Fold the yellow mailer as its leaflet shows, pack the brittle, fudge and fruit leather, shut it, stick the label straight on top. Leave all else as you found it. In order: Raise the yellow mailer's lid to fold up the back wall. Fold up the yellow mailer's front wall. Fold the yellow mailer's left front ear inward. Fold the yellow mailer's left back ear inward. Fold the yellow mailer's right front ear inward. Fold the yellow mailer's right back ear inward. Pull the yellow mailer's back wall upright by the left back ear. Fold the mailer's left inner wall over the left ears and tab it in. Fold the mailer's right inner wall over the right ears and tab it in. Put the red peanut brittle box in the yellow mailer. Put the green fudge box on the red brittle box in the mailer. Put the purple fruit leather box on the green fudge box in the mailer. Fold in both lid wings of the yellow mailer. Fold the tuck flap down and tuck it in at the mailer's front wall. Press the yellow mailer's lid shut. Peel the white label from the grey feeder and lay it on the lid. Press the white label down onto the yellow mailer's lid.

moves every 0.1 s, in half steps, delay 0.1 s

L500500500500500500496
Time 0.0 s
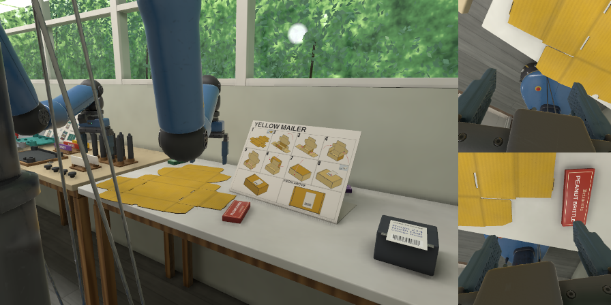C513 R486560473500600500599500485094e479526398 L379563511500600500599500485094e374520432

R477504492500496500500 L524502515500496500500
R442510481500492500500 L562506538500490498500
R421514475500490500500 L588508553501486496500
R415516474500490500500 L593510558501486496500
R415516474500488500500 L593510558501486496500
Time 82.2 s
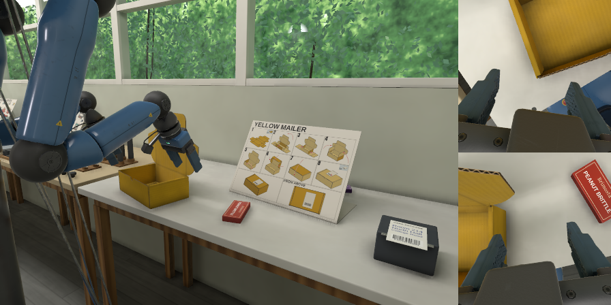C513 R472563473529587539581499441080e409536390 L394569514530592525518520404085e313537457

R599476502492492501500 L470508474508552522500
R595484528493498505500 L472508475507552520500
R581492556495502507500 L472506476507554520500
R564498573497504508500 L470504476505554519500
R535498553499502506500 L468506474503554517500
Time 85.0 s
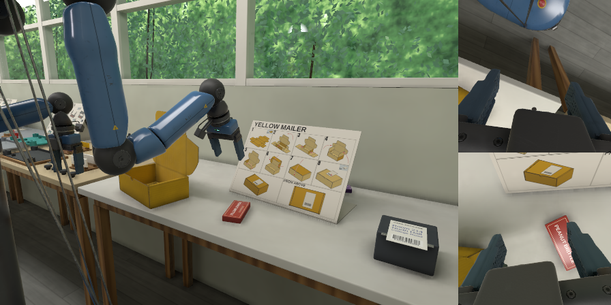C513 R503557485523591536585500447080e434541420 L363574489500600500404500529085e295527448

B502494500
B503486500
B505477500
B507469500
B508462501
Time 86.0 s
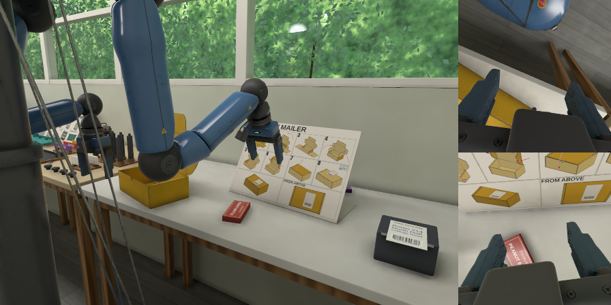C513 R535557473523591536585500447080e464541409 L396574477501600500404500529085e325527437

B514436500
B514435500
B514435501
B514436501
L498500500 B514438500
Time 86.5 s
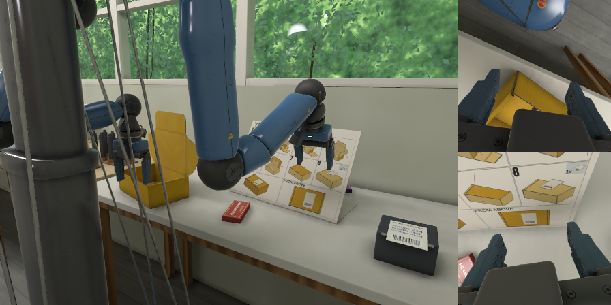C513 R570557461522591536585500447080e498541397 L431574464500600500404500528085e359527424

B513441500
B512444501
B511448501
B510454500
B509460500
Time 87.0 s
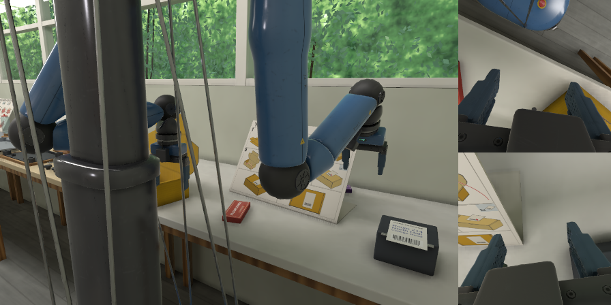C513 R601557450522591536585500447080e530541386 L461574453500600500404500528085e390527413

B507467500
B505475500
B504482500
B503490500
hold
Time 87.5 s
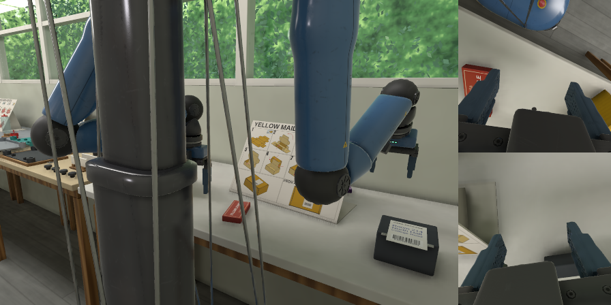C513 R615557445522591536585500447080e546541380 L476574448500600500404500528085e407527407

hold
hold
hold
hold
hold
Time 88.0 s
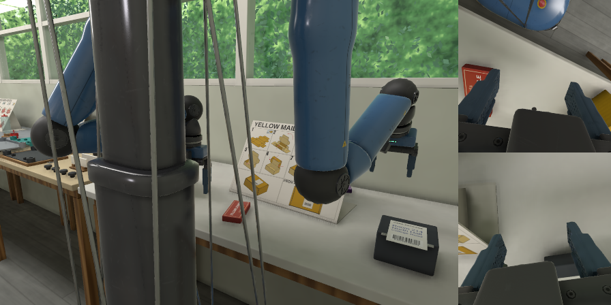C513 R615557445522591536585500447080e547541380 L475574448501600500404500528085e407527407

hold
hold
hold
R526502525493488503500 L531510518
R556508551487476504500 L563518534
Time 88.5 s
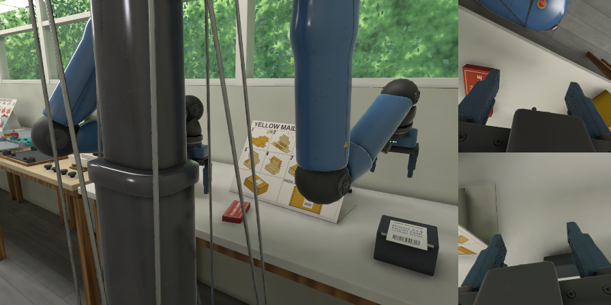C513 R616557446522591535586500448080e547541380 L476574449500600500404500528085e408527407

R570510562485472505500 L578520541
R568510561484470507500 L577522543
R565508557487470506500 L574522542
R558504551489474504500 L570520539
R531498530493484503500 L570520537
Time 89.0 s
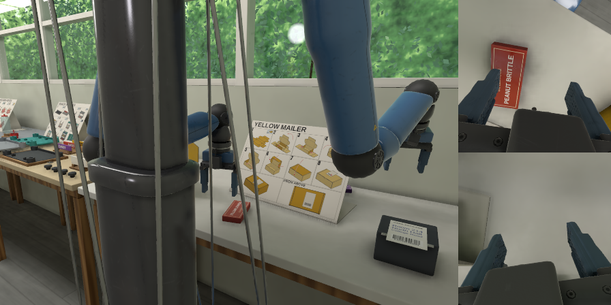C513 R634560462508596527597500474080e569534398 L497581460500600500404500528085e427538419

R509498508 L567520535
L541510520
hold
L500500500
hold
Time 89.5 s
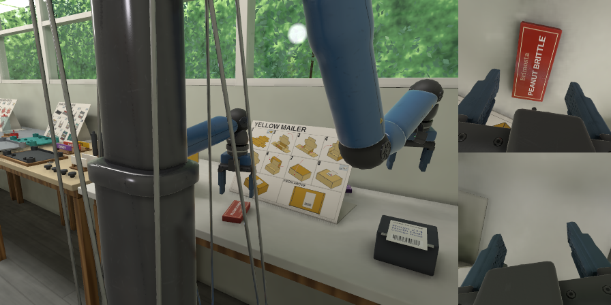C513 R637560465505597525598500479080e575530403 L508584466500600500404500528085e440541427

hold
hold
R502498500
hold
hold
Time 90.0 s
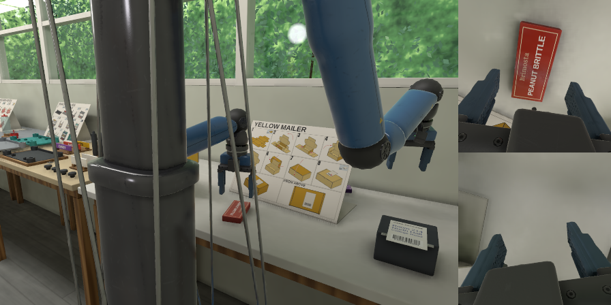C513 R637560465506597525598500478080e575530403 L508584466500600500404500528085e440541427

hold
L500534500
L502568500
L502572500
L502556500
L500530498
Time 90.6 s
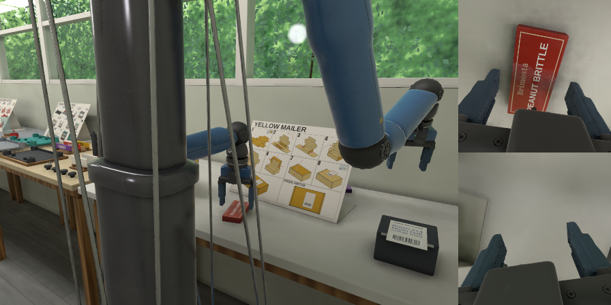C513 R637560465506597525598500478080e575530403 L509595466500600500404500528085e439541427

hold
hold
L500500500500500500465
hold
hold
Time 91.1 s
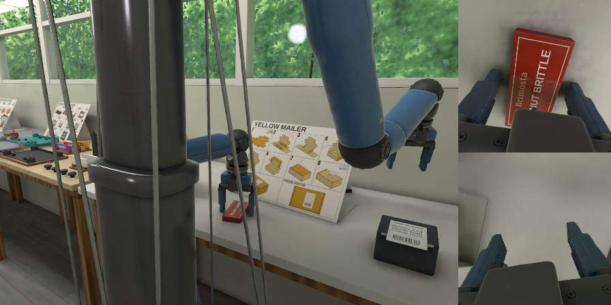C513 R637560465506597525598500478080e575530403 L509600466500600500404500528085e439541427

hold
hold
hold
hold
hold
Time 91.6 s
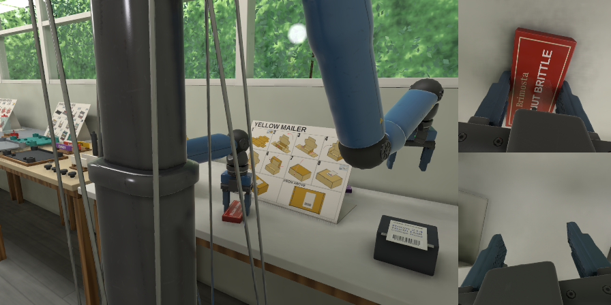C513 R637560465506597525598500478080e575530403 L509600466500600500404500528057e439541427

L500490500500500500492
L500452500
L500420500
L500440500
hold
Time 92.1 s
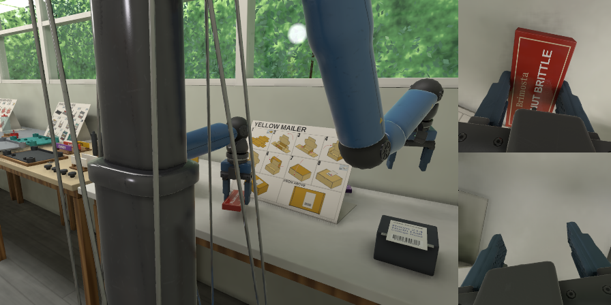C513 R637560465506597525598500478080e575530403 L509588466501600501404501528057e439541427

L500498500
hold
hold
hold
B500498503
R500500500 B500491514
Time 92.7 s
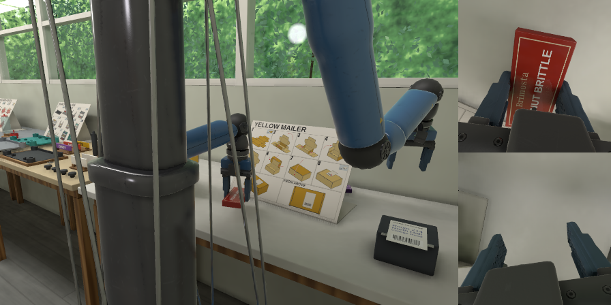C513 R637560465506597525598500479080e575530403 L509587466500600500404500528057e440541427

B500482528
B499474542
B499467553
B500461562
B501458567
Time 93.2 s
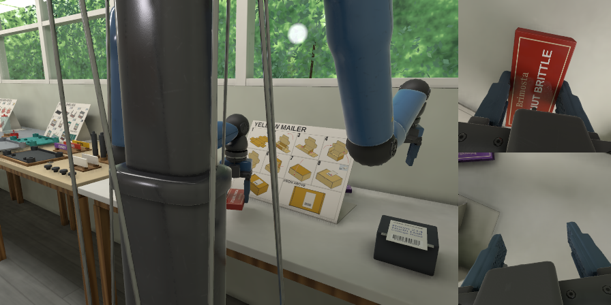C513 R635560480502597526600500493080e582530408 L508587462500600500401500514057e445541415

B501457570
B501458569
B501461565
B500465557
B500471547
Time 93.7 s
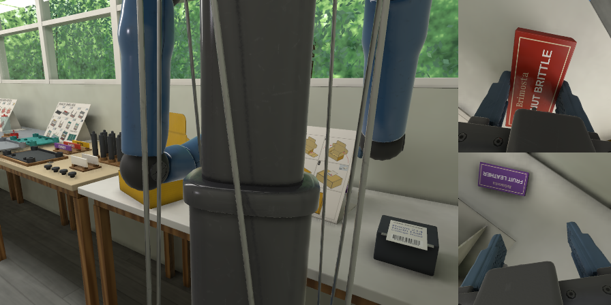C513 R626560507495597525598500521080e595530425 L509587455500600500401500486057e462541390

B500479534
B500489520
hold
hold
hold
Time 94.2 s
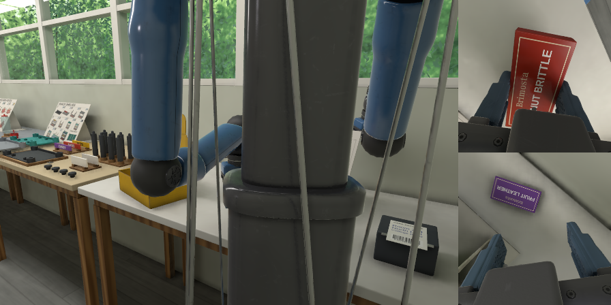C513 R622560513493597525596500528080e597530429 L509587453500600500402500479057e467541385

hold
hold
hold
hold
hold
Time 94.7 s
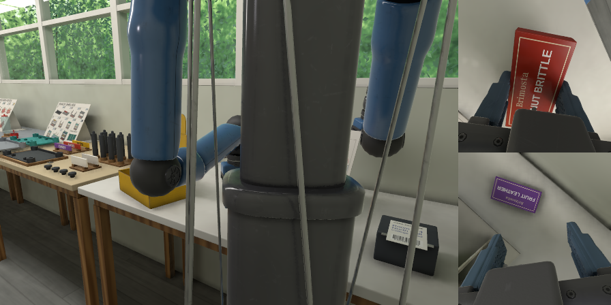C513 R622560513493597525596500528080e597530429 L509587453500600500402500479057e467541385

hold
hold
R500508502500522510509
R497518504500544522500
R497520504499550526500
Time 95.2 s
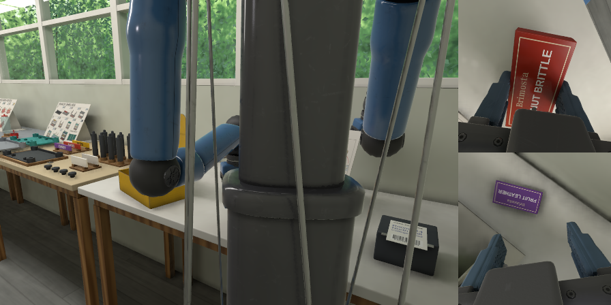C513 R621561513491596526599505516080e597530429 L509587453500600500402500479057e467541385

R495518503497548526500
R495518503495548526500
R495520503495550526500
R495518503495548526500
R495520503493548527500
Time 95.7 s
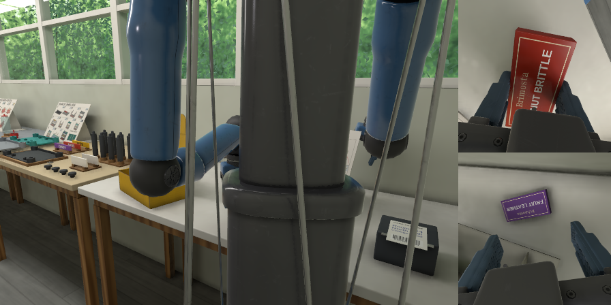C513 R620567515479593530588531465089e599531427 L509587453500600500402500479057e467541385

R497520504493548527500
R497518504491548529500
R495518503491546529500
R495518503489546528500
R497518504487546528500
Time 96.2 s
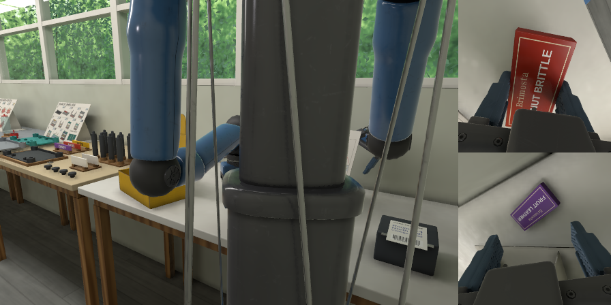C513 R619572516469589533556545431089e600531426 L509587453500600500402500479057e467541385

R497518504487544528500
R497518504486544530500
R497518504486544530500
R497518504484544530500
R495518503482544529500
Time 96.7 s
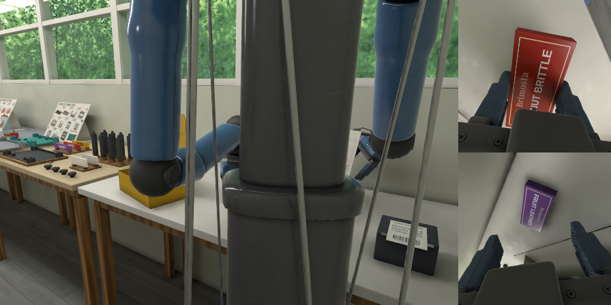C513 R618578517459584536507543410089e602531426 L509587453500600500402500479057e467541385

R495516503482542531500
R495518503482540531500
R497518504480540531500
R498518502478540531500
R497518504478540532500
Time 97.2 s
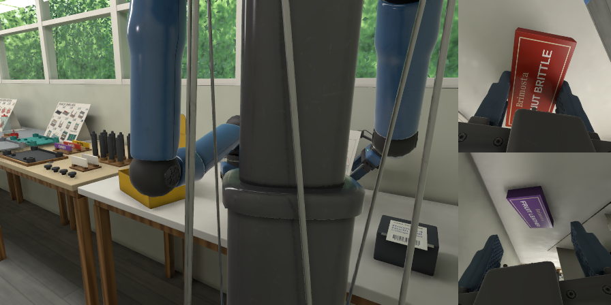C513 R617584518449577539456516412089e605529427 L509587453500600500402500479057e467541385

R497516504480536531500
R498508502487522518500
hold
R500500500
hold
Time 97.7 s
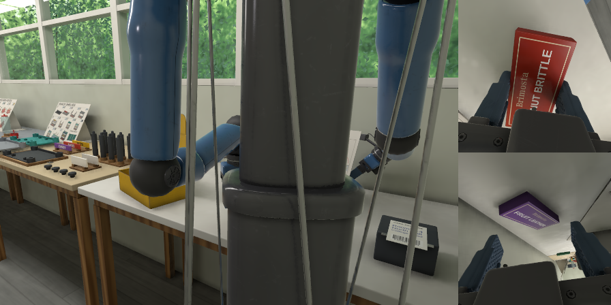C513 R617586518445573541440500420089e606528428 L509587453500600500402500479057e467541385

R498504502
R481524515
R464546528502498500500
R462550532
R469540525
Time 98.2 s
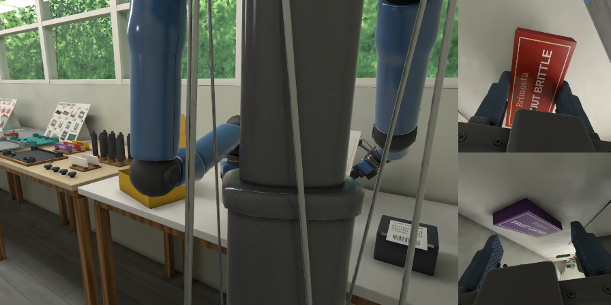C513 R610594523445573541441500419089e606526433 L509587453500600500402500479057e467541385

R483522513
hold
hold
R500498498500500500460
R500500500500500500460
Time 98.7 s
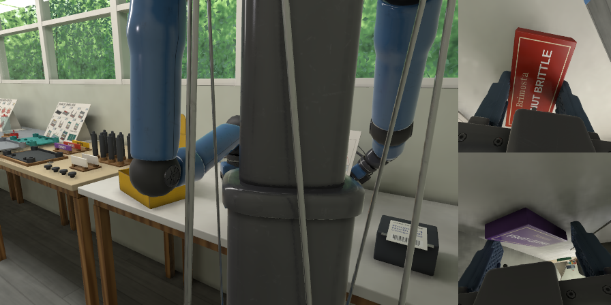C513 R608597525445573541441500420089e606524436 L509587453500600500402500479057e467541385

R500500500500500500460
R500500500500500500466
hold
hold
hold
R500498500500500500492
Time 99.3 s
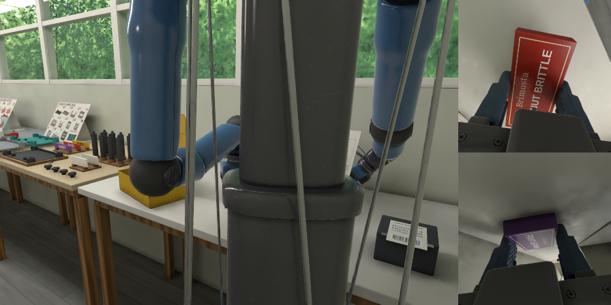C513 R608597525445573541441500420051e606524436 L509587453500600500402500479057e467541385

R500490500
R500452500
R500420500
R498440498
R498478498500500500500
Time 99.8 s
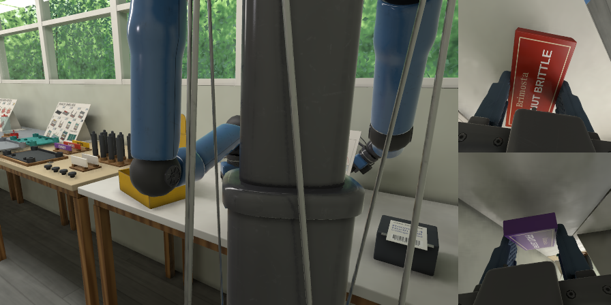C513 R609586525446573541440501420051e604527432 L509587453500600500402500479057e467541385

hold
hold
R500500500
hold
R510484488503502494500 L479490506502494500500
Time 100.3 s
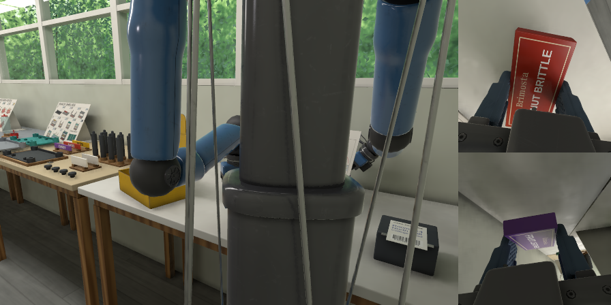C513 R608585525445573541440500420051e603528431 L509588453500600500402500479057e467541385

R532456469507506483500 L440476517506484503500
R545440455509508475500 L414466525509478506500
R548434452509510473500 L406464525511476506500
R548434452509510473500 L405464527511474506500
R548434452511508474500 L407464530511474506500
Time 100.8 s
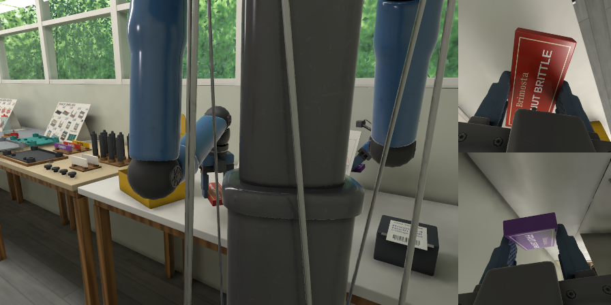C513 R619571515464579550437518425051e599534420 L490580458497600507407500462057e468540381

R549434454511510474500 L410466534509476506500
R551434455509510473500 L411470540507480505500
R550434452509510473500 L415476551504484503500
R550434452511510474500 L422482561500486502500
R549432454511508474500 L424486567498488502500
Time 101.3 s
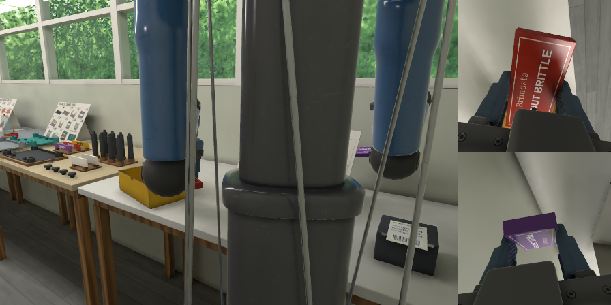C513 R632553502489579560438542434051e595538409 L465573470493599511417500445057e473541386

R549432454511508474500 L426486570498490502500
R550432452511510474500 L428490570496490501500
R550432452511510474500 L432496573494490499500
R539446465510508479500 L435502575495490495500
R519474483504504489500 L441510577495492493500
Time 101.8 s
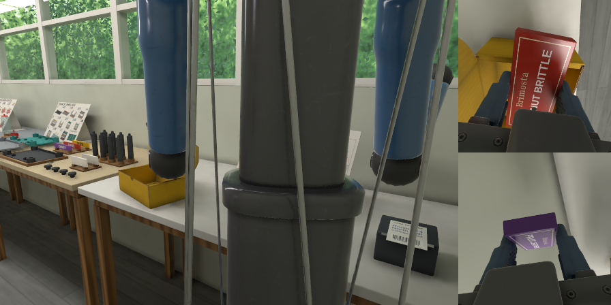C513 R647533488515571569446564446051e593540402 L444571491494600505423498436057e467539415

L445522577495492493500
R500500502500500500500 L448534574495492493500
L461554558497492493500
L477578534499496496500
L491582515
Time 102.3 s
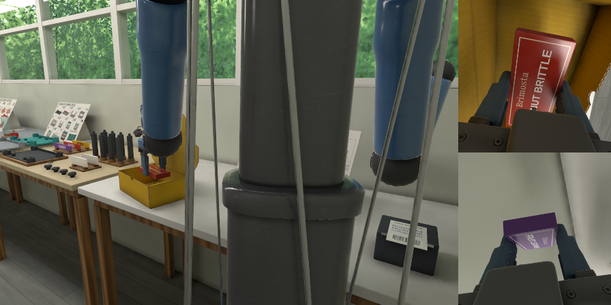C513 R647533488517571569447565446051e593540402 L432582507500600500427500431057e460533432

L499570504
L502554500
L502540500
L502524500500500500515
hold
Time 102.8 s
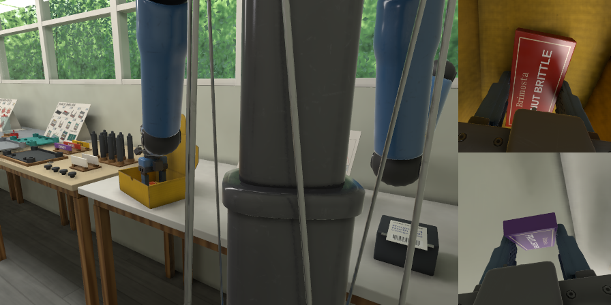C513 R647532488516570569447565446051e593540402 L431598508500600500427500431057e459532433

hold
L500500498
hold
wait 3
L500454500
L500408498
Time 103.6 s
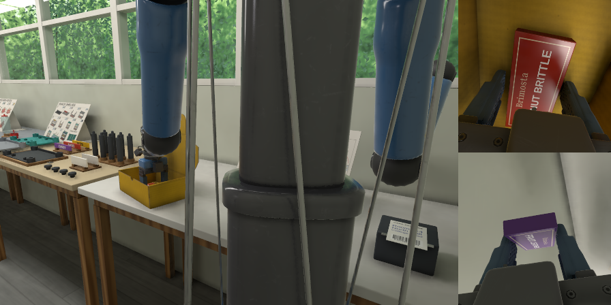C513 R647533488516570569447565446051e593540402 L431599508500600500427500431072e459532433

L497394493502500500500
L495400481506500501511
L488420455513500505500
L481442427521500508500
L478458412527500509500
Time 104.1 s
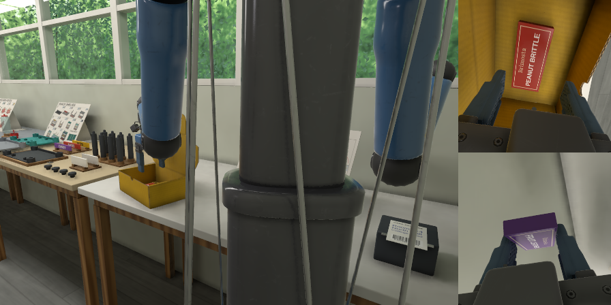C513 R647533488516570569447565446051e593540402 L430574504498600506427503432072e460534427

L477466406530500512500
L475468406530500512500
L478472412527500509500
R500500500 L487484447517500507500
L495494483
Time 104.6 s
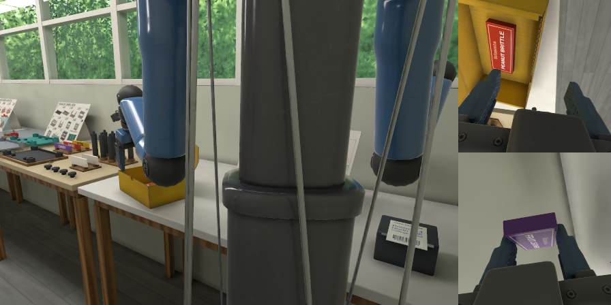C513 R647532488516570569447565446051e593540402 L424564479489594533426515434083e471541398

hold
hold
hold
B500503498
B500508494
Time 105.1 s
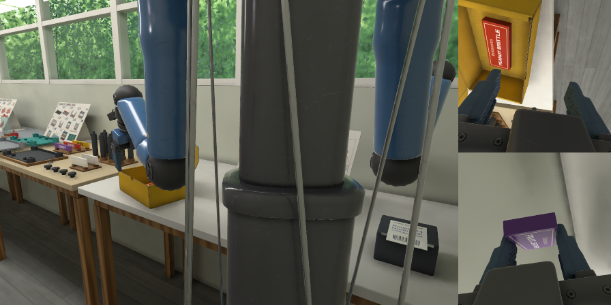C513 R647533488517570569447565446051e593540402 L423563477487593536426515434083e472541396

B500514489
B500519485
B500525482
B501531478
B501536474
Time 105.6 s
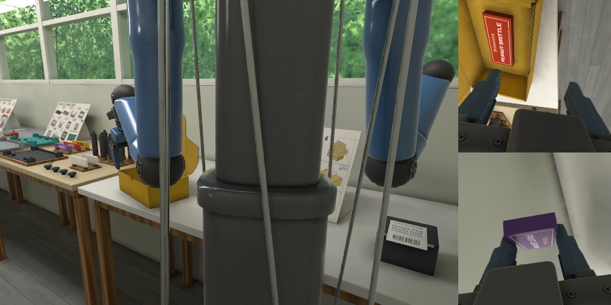C513 R644533483520570568444565448051e586540399 L420563482488593536423515438083e465541399

B501539470
B501543467
B502548464
B502551462
B502554460
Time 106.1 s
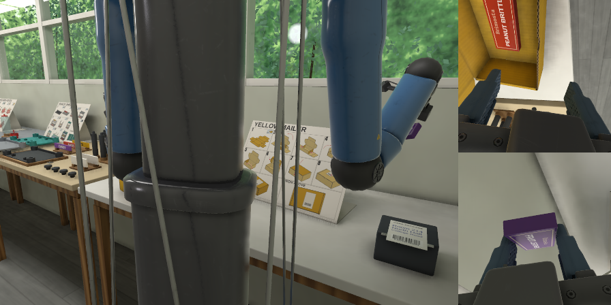C513 R634533470528570565439565456051e566540395 L411563496493593537416515447083e446541409

B502557458
B503559456
B503560455
B503560454
B502561454
